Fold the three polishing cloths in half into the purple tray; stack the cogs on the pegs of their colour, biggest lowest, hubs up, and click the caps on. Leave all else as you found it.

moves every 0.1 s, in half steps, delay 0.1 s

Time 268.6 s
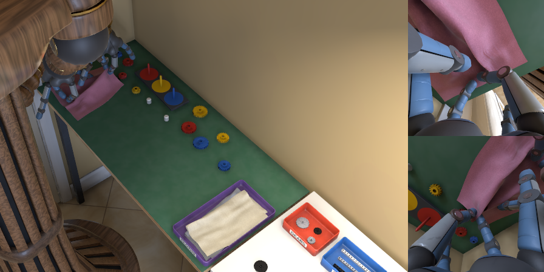C549 R417862652500600500433500574000t500490681i626500673m500510682r384500677e405764552 L378874625502600499580498440006t500515673i635500667m500489671r369500670e357792523

Lt500506503i511500491m500493505r483500487
Lt500499500i505500496m500502500r489500492
Lt500494498i495500504m500510495r502500502
Li492500506r508500506
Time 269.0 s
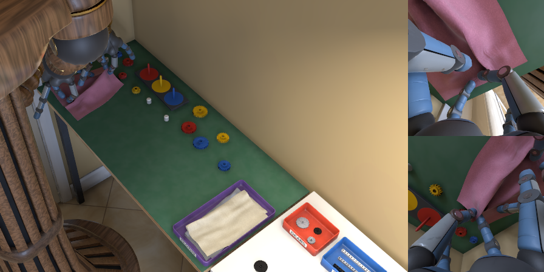C549 R417862652500600500433500574000t500490681i626500673m500510682r384500677e405764552 L378874625502600500580498440014t500518675i642500661m500484675r359500662e357792523

Lt500507504i506500495m500489506r494500495
Lt500513505m500482508r492500493
L501496497t500519505m500478507
L501496497t500525504m500475504r496500496
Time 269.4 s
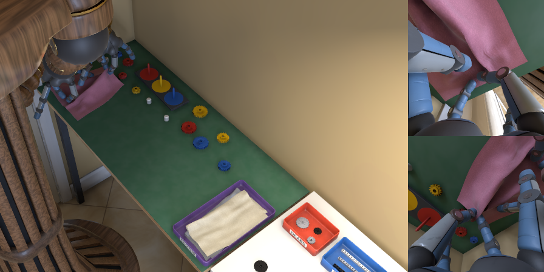C549 R417862652500600500433500574000t500490681i626500673m500510682r384500677e405764552 L378874625502600499580498440009t500516675i641500662m500486674r360500663e357792523

L501496497t500530502m500470502r495500496
L499494498t500525501m500472502
L500492500t500518500m501478501r497500497
L500492500501500502500t500504500m500495500
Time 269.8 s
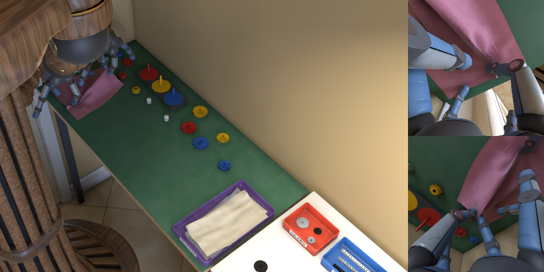C549 R417862652500600500433500574000t500490681i626500673m500510682r384500677e405764552 L378872625502600499580498440073t500548678i646500658m500455678r355500658e357792523

L498492501t500488499i498500502m500514498r504500503
L498494501t500481497i494500505m500525495r507500506
L498496504t500501501i501500499m500499501r499500499
L498500504501500502500t500503502m500496502
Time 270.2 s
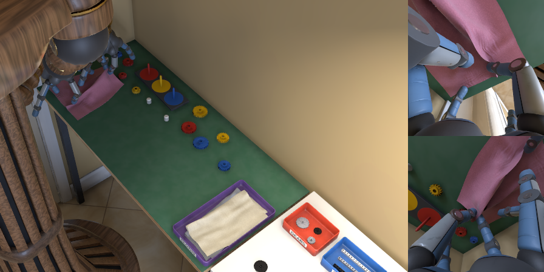C549 R417862652500600500433500574000t500490681i626500673m500510682r384500677e405764552 L378871626501600500580499440063t500543677i644500660m500460677r357500660e357792523

Lt500503501i504500497m500496502
L500502500t500492498i498500501m500510498r501500501
Lt500497500i500499500m500501500r499500499
Lt500498500i501500499m500502500r500500501
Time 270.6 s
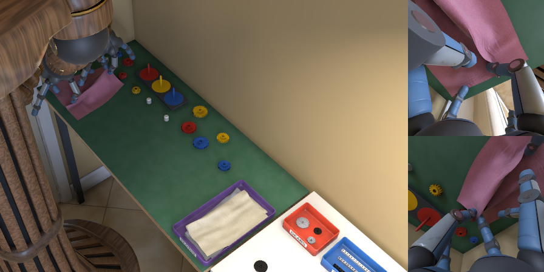C549 R417862652500600500433500574000t500490681i626500673m500510682r384500677e405764552 L377872627500600500580500440065t500544678i645500659m500459678r355500658e357792524

L501500497t500501501i505500496m500495501r499500499
Lm500497501r499500499
hold
Li501500499
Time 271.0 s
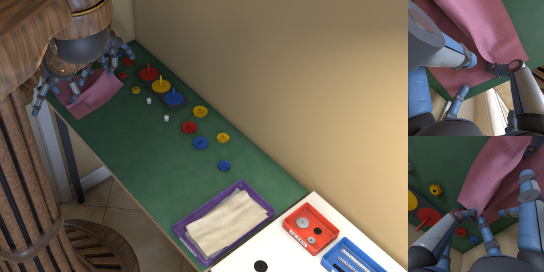C549 R417862652500600500433500574000t500490681i626500673m500510682r384500677e405764552 L377872627500600500580500440064t500542678i645500658m500458678r355500658e357792524

hold
L501500497
L501502497
L499504498
hold
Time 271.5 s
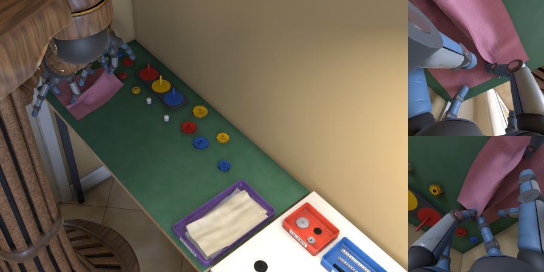C549 R417862652500600500433500574000t500490681i626500673m500510682r384500677e405764552 L377872626500600500580500440065t500542679i646500658m500458679r354500657e357792524

L501502497
hold
L501504497m500498501
hold
Lt500501501
hold
Lm500498501
L501506497
hold
Lm500497501
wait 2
Lt500497500m500501501
Lt500491500m500508501
Lt500488500m500511501
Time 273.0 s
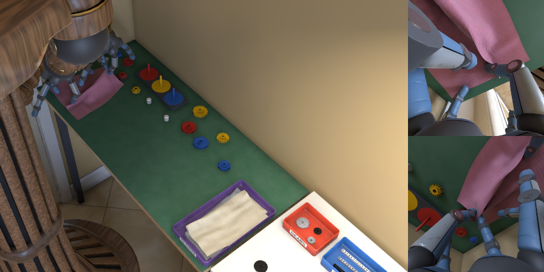C549 R417862652500600500433500574000t500490681i626500673m500510682r384500677e405764552 L377873627500600500580500440064t500542679i646500657m500458678r354500657e357793525

L501508497t500497499m500503499
Lt500493497i497500503m500512496r504500504
Lt500489495i493500506m500519493r507500506
Lt500487495i493500506m500522492r508500506
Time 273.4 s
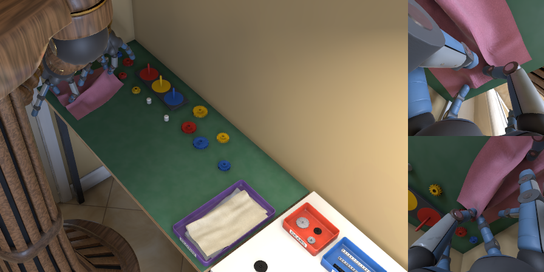C549 R417862652500600500433500574000t500490681i626500673m500510682r384500677e405764552 L377873627500600501580501440049t500533678i645500659m500464678r355500659e356793525

Li492500506m500514494r508500506
Li492500506m500506498r508500506
Lt500497500i492500506m500503500r508500505
Li492500505r508500505
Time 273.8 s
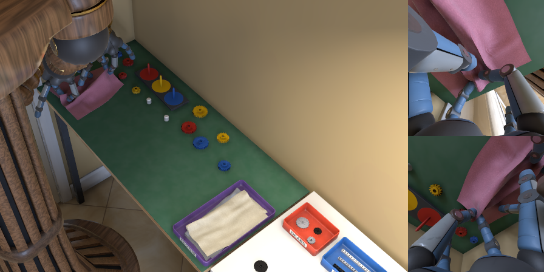C549 R417862652500600500433500574000t500490681i626500673m500510682r384500677e405764552 L377874627500600500580500440019t500521673i635500667m500482671r366500667e357793525

Lt500498500i492500505m500502500r508500505
Lt500498500i493500504r508500505
R501498497500498500500 Lt500501501i499500501m500499501r503500502
R501498497500494500500 L501496497t500509503i509500494m500490504r491500494
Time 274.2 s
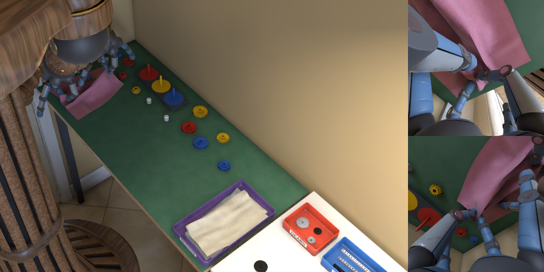C549 R417862652500600500433500574000t500490681i626500673m500510682r384500677e405764552 L377874627500600500580500440015t500519673i626500672m500484672r376500673e357793524

R501498497500492500500 L500492496501500502500t500516505i515500489m500482507r482500488
R502498496500488500500 L500490496t500515504i518500486m500482506r481500487
R501498494500486500500 L501492494501500502500i512500490
R501498494502488499500 L502492492502500503500t500504501r494500495
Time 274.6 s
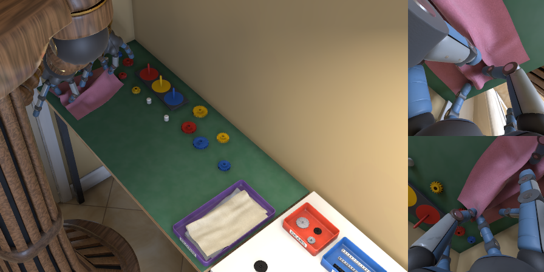C549 R417861652500600500427500569000t500490681i626500673m500510682r384500677e405764552 L377872626499600501580501440048t500534678i642500661m500467678r358500661e357792524

R501496497502488499500 L502494487502500503500
R501496497500488500500 L502496487502500503500
R501498497500490500500 L503498489502500503500
R501498497501494502500 L502500492502500503500
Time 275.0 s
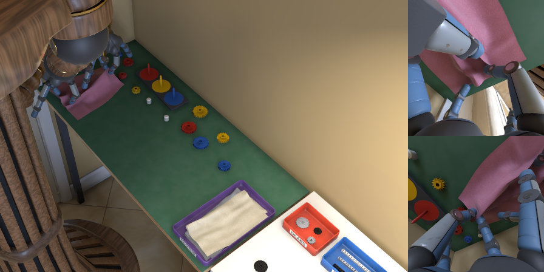C549 R417861652500600500421500562000t500490681i626500673m500510682r384500677e405765551 L377871624497600502580504440053t500537679i646500657m500464679r354500658e357792521

R501498497 L500502493
R501498497500498500500
L501500497
L501500497
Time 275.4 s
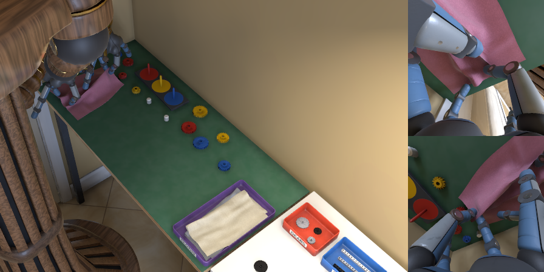C549 R417861652500600500420500560000t500490681i626500673m500510682r384500677e406766551 L378872624496600503580505440053t500537679i646500657m500464679r354500658e358791520

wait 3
L499500498t500497500m500503500
L498500501502500499500t500497499i499500501m500504499r501500500
L497500502t500494497i497500503m500510496r503500503
L497498502t500496500i501500500m500504500r499500499
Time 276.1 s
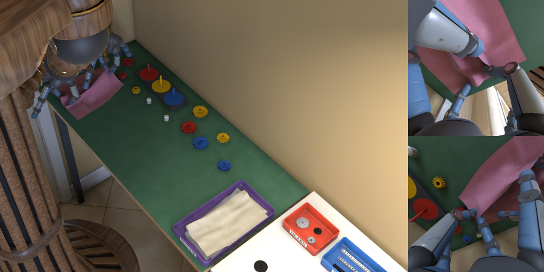C549 R417861652500600500420500560000t500490681i626500673m500510682r384500677e406765551 L377872624496600503580505440047t500534678i645500658m500467678r355500659e358791520

L498498501m500502501r499500499
L498498501t500497502m500500502
L498498501t500496501m500503501
L498498504t500495500m500504500
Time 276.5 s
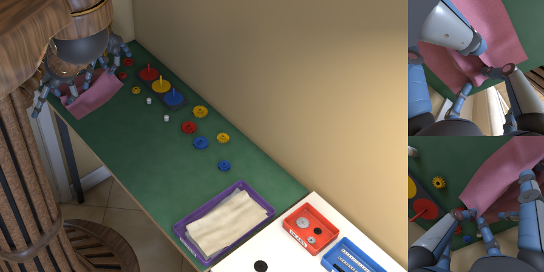C549 R417861652500600500420500560000t500490681i626500673m500510682r384500677e406765551 L377872624496600503580505440040t500530679i646500657m500470679r357500660e357791521

L497500502t500494500m500505500
L497500502499500498500t500494500m500505500
L497500502t500499500m500505500
L497500502m500505500
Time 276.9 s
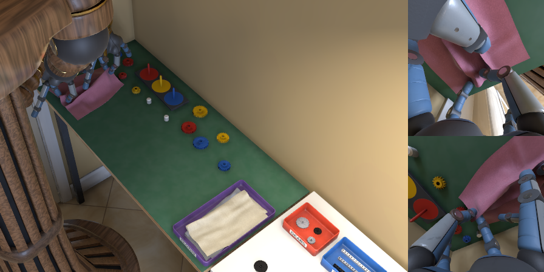C549 R417861652500600500420500560000t500490681i626500673m500510682r384500677e406765551 L376872626497600503580504440028t500523679i647500657m500476679r358500661e357792522

L497500502m500505500
L498498501m500505500
L498498501m500506500
L498500501m500506500
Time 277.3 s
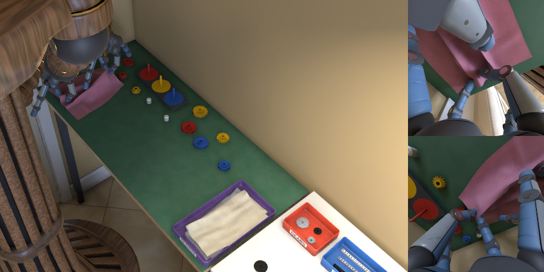C549 R417861652500600500420500560000t500490681i626500673m500510682r384500677e406765551 L375872626497600502580504440024t500525679i647500657m500482679r358500661e357792523

L498500501m500506500
R500498496 L498498501499500498500m500506499
L498498501m500507499
L498498501m500506499
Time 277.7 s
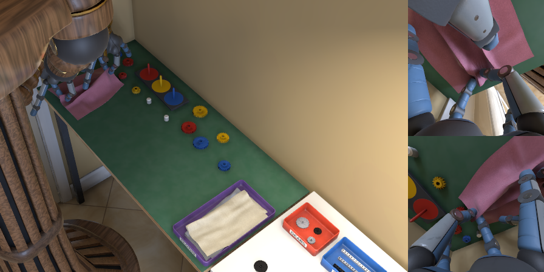C549 R417861652500600500420500560000t500490681i626500673m500510682r384500677e406766551 L375872627498600502580503440017t500525679i647500657m500488679r358500661e356792524

Lm500506501
Lm500506502
Lm500506500
L501500497t500494497i498500502m501508494r497500497
